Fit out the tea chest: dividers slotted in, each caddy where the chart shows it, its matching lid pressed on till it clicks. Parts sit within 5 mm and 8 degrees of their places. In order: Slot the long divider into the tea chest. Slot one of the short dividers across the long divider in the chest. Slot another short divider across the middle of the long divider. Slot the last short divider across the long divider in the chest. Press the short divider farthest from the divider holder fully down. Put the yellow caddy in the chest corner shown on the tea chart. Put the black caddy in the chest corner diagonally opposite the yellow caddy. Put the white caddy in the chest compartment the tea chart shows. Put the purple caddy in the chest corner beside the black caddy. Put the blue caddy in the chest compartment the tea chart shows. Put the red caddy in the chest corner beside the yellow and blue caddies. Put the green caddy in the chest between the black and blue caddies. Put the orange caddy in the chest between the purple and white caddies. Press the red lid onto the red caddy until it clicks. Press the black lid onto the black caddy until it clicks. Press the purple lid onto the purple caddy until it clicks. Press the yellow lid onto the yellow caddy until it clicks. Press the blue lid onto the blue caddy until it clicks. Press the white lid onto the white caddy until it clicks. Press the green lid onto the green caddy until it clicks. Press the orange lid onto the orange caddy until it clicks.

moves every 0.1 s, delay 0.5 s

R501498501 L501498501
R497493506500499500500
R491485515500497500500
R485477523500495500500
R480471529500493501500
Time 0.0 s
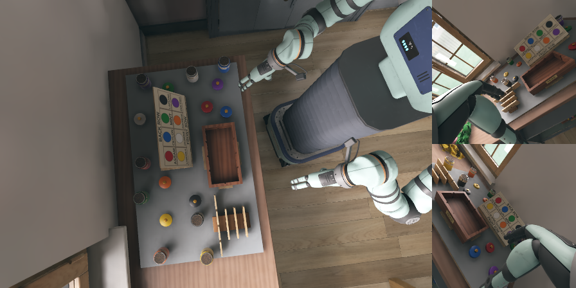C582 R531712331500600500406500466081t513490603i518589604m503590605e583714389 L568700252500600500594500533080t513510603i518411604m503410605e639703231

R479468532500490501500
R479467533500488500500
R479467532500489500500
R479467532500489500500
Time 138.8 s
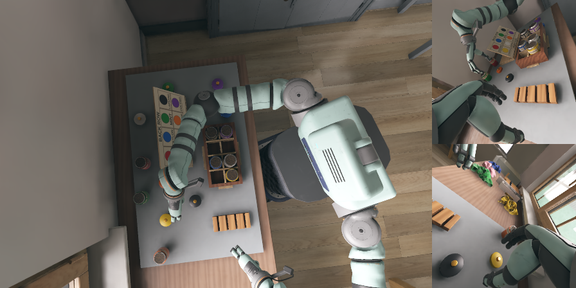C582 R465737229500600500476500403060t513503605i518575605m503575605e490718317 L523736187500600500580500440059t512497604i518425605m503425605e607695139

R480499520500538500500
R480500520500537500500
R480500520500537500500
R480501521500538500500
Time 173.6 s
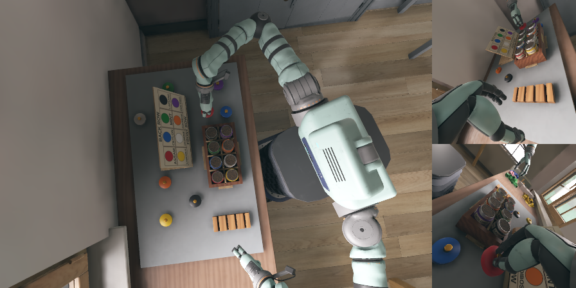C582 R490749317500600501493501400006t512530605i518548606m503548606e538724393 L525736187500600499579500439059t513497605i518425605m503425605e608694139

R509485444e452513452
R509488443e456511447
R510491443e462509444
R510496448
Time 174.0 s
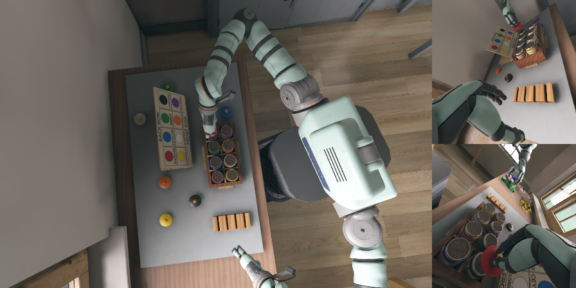C582 R493738294500600501492501400006t512530605i517548606m504548605e523708385 L525736187500600499579500439059t513497605i518425605m503425605e608693139

R508502457
R506509470
R504515485
R502514495
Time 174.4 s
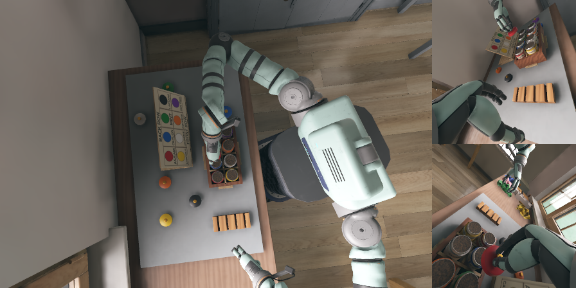C582 R497733270500600501492501400006t512530605i517548606m504548605e503712365 L524736187500600499579499439059t513497605i518425605m503425605e607694139

R501506499
hold
hold
R501505501
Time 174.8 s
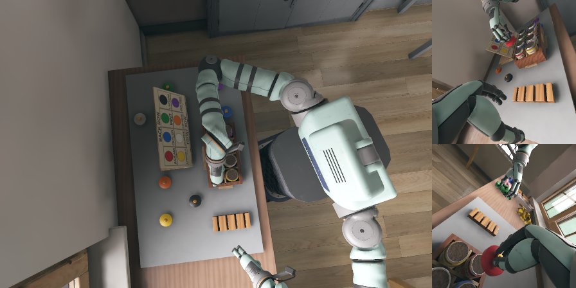C582 R500735254500600501492501400006t512530605i517548606m504548605e494715346 L525736187500600500579500439059t513497605i518425605m503425605e608693139

R501512503
R500515503
R500515501
R501512500
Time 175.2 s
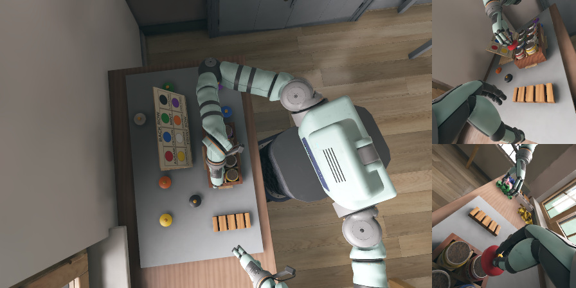C582 R500738253500600500493500400006t512530605i517548606m504548605e494718345 L525736187500600500579500439059t513497605i518425605m503425605e608693139

R501508501
R501506501
R501505501
R501506501
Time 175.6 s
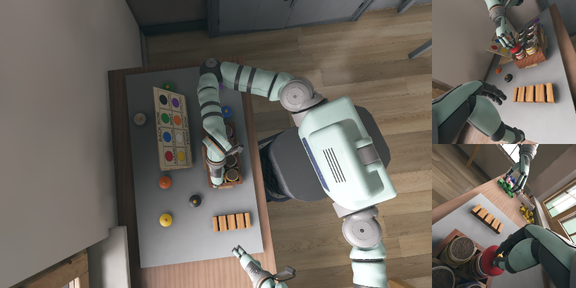C582 R500744253500600500493500400006t512530605i517548606m504548605e494721346 L525736187500600500579500439059t513497605i518425605m503425605e608693139

R501506500
R501507500e502511498
R500509500e502512499
R500509500
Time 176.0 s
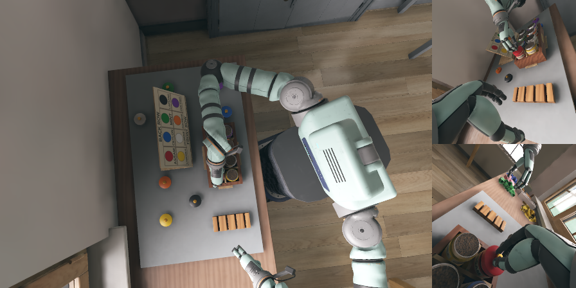C582 R500748253500600500492500400006t512530605i517548606m504548605e495724347 L525736187500600500579500439059t513497605i518425605m503425605e608693139

hold
hold
R500506501t501507498i500495499m500498499
R500503501t500501500i500501500m500500501
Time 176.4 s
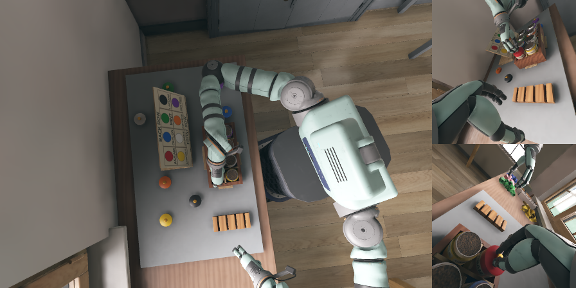C582 R500749253499600500492500400006t512530605i517548605m504548605e496726347 L525736187500600500579500439059t513497605i518425605m503425605e608693139

R500501501t500499500m500501500
R501499501t500498500i500502500m500502500
R501499501t500497500i500502500m500503500
R501497500t500497500i500503500m500503500
R500488500t500490500i500509500m500509500
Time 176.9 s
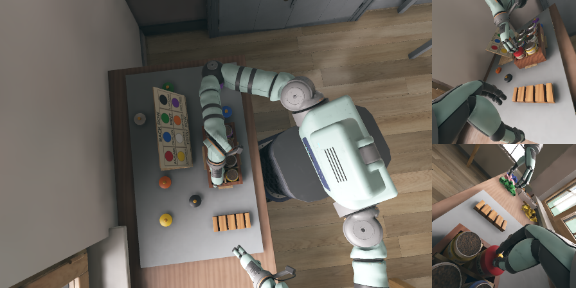C582 R500749253500600500492500400006t512530605i517548606m504549605e496726346 L525736187500600500579500439059t513497605i518425605m503425605e607694139

R498480498t500492500m500506500
R490479489t500495500i500505500
R481482480
R474491473
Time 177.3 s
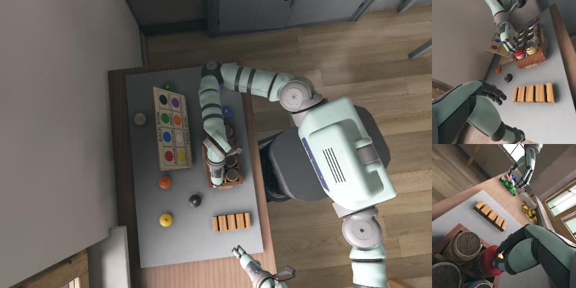C582 R500749253500600500493500400010t512528605i517550606m504551605e495726346 L525736187500600500579500439059t513497605i518425605m503425605e608694139

R470500468
R470511468
R473519471
R479527478
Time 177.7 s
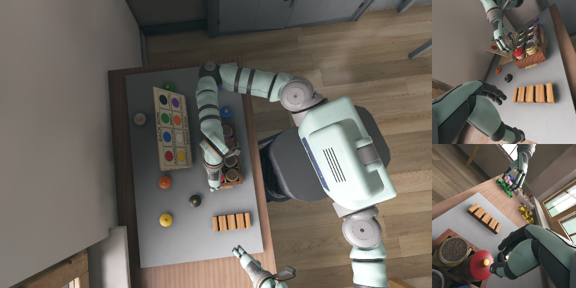C582 R496742250500600500493500400025t512520605i517558606m504557605e494722343 L525736187500600500579500439059t513497605i518425605m503425605e608693139

R485532485e505525482
R492529492
R497523498
R500512500
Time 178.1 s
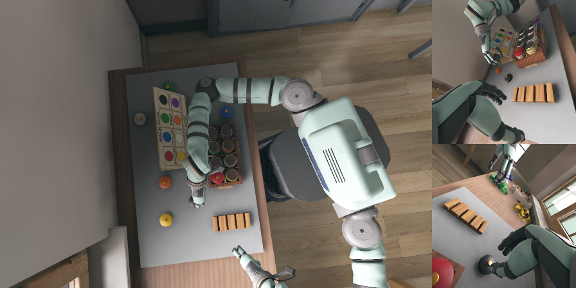C582 R483744236501600501493501400025t512520605i517558606m504557605e491722329 L525736187500600500579500439059t513497605i518425605m503425605e608693139

R501503501
hold
hold
hold
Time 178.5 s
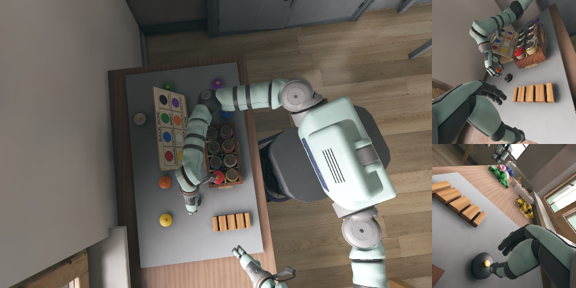C582 R478757229500600501493501400025t512520605i517558606m504557605e492731322 L525736187500600500579500439059t513497605i518425605m503425605e608693139

hold
R500499502
hold
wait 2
R500505502
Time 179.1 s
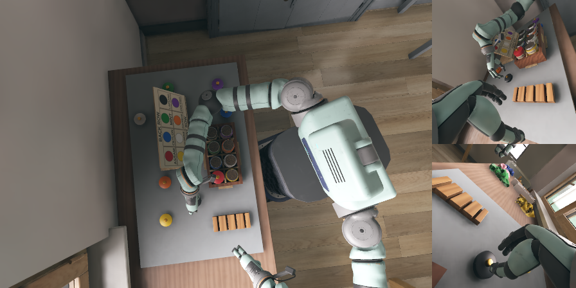C582 R477759229500600500493500400025t512520605i517558606m504557605e493733322 L525736187500600500579500439059t513497605i518425605m503425605e608693139

R499511502
R500513502
R501514501
R501511501
R501506501
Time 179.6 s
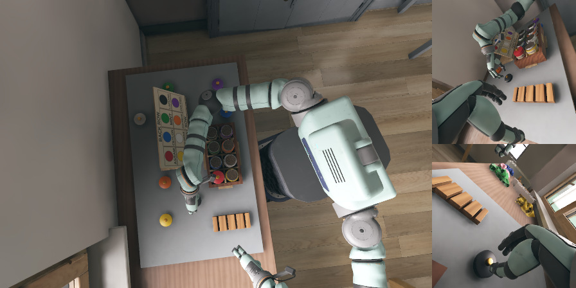C582 R477759229500600500493500400025t512520605i517558606m504557605e493733322 L525736187500600500579500439059t513497605i518425605m503425605e608693139

hold
hold
hold
Rt501508500i500494500m500495500
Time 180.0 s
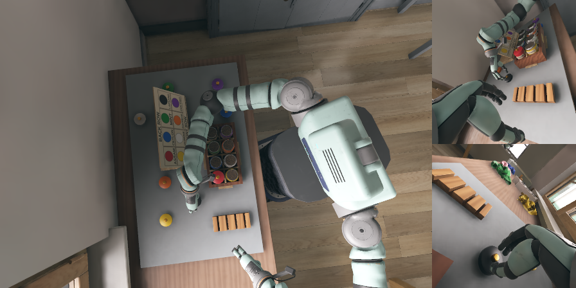C582 R477766230500600500493500400025t512520605i517558606m504557605e494737322 L525736187500600500579500439059t513497605i518425605m503425605e608693139

hold
Ri500493500m500495500
Rt500508499i500493499m500494499
Rt500507499i500493500m500495500
Rt500507499i500499499m500495500
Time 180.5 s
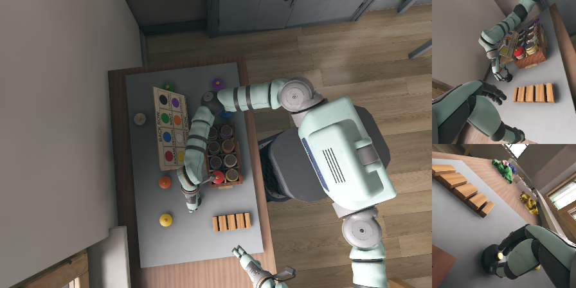C582 R477767230500600500493500400025t512520605i517558606m504557605e495738323 L525736187500600500579500439059t513497605i518425605m503425605e608693139

Rt500501499m500495500
Rt500504499i500495499m500499500
Rt500508497i500491498m500499498
Rt501510497m500499498
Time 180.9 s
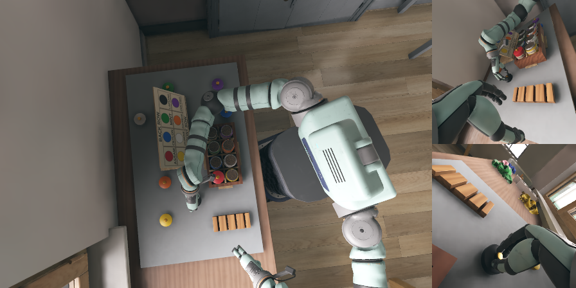C582 R477767230500600500493500400012t513527605i517552606m504551605e495738323 L525736187500600500579500439059t513497605i518425605m503425605e608693139

R501493502t501510497
R501481504m500498499
R504469513
R508461526
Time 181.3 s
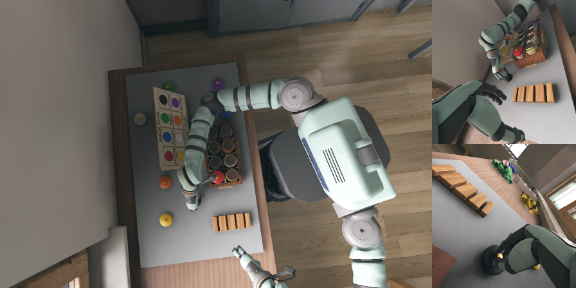C582 R477767230500600500493500400008t513529605i518550605m503548606e495738322 L525736187500600500579500439059t513497605i518425605m503425605e608693139

R510460538500500499500
R512463546t502511497i499492497m500497499
R514466551t502512496
R515470554i499491497
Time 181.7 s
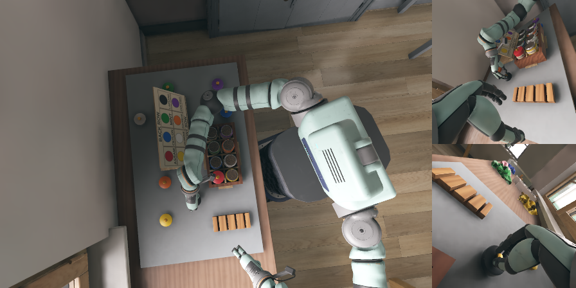C582 R477764230500600500492500400006t512530605i518548606m503549605e494736323 L525736187500600500579500439059t513497605i518425605m503425605e608693139

R515475556e517482549
R515478557m501496499
R516481558
R516485558
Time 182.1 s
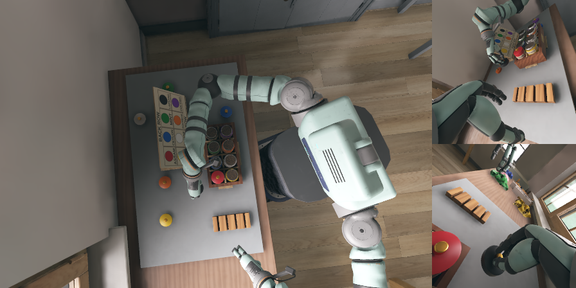C582 R481748245500600500492500400006t512530605i518548606m503549605e493726337 L525736187500600500579500439059t513497605i518425605m503425605e608693139

R514491552500500499500
R512498544e540478535
R509506530
R505514516
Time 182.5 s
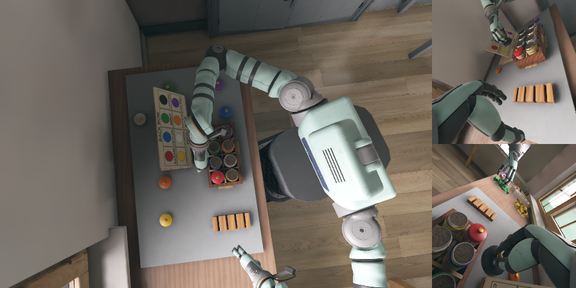C582 R487737269500600499492499400005t513530605i518548606m503548605e501717361 L525736187500600500579500439059t513497605i518425605m503425605e608693139

R503513506
R502505502501500500500
R501500502
hold
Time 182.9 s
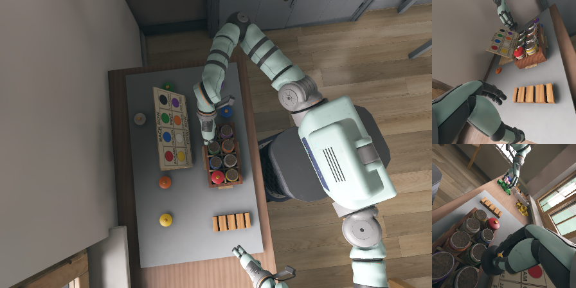C582 R493733292500600499492499400005t513530605i518548606m504548605e519705382 L525736187500600500579500439059t513497605i518425605m503425605e608694139

hold
R500505503499500500500
R499512504497500499500
R500515503
